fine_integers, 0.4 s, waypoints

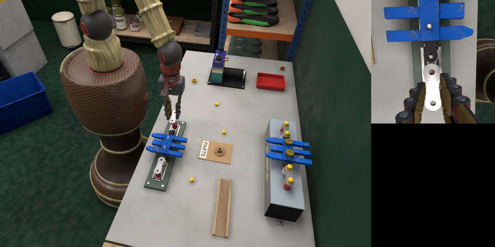R 392 -232 904, 0 0 -100, -100 6 0, 21. Base. Camera 562 -970 1623, -11 69 -72, 99 16 0
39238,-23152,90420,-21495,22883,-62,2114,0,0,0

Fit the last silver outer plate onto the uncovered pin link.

39177,-24368,89751,-21477,22903,-70,31,5,16,1
